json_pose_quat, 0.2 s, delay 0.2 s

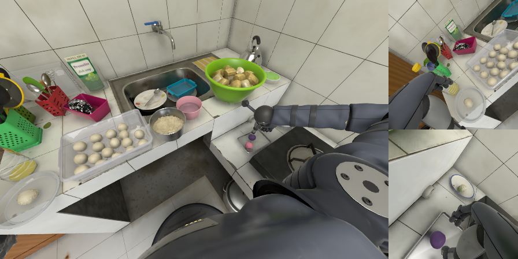R 369 -514 83, 3 2 -100, 18 -98 -2, 49, tips 15 15 124, 24 79 125, 6 79 125, -10 40 66, -21 39 59. L 321 351 423, 0 0 -100, -100 0 0, 96, tips 15 12 123, 21 -106 124, 4 -106 125, -13 -107 122, -28 -104 102. Head -24 52. Camera 119 -31 636, 56 -25 -79, -41 -91 0
{"right": {"position": [0.369, -0.514, 0.083], "rotation": [0.009, -0.996, -0.092, -0.016], "gripper": 0.049, "thumb": [0.015, 0.015, 0.124], "index": [0.024, 0.079, 0.125], "middle": [0.006, 0.079, 0.125], "ring": [-0.010, 0.040, 0.066], "little": [-0.021, 0.039, 0.059]}, "left": {"position": [0.321, 0.351, 0.423], "rotation": [0.000, 0.707, -0.707, 0.000], "gripper": 0.096, "thumb": [0.015, 0.012, 0.123], "index": [0.021, -0.106, 0.124], "middle": [0.004, -0.106, 0.125], "ring": [-0.013, -0.107, 0.122], "little": [-0.028, -0.104, 0.102]}, "head": [-0.420, 0.907]}

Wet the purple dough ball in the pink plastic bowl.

{"right": {"position": [0.369, -0.514, 0.079], "rotation": [0.012, -0.995, -0.093, -0.017], "gripper": 0.048, "index": [0.024, 0.078, 0.125], "middle": [0.006, 0.078, 0.125]}, "head": [-0.418, 0.907]}
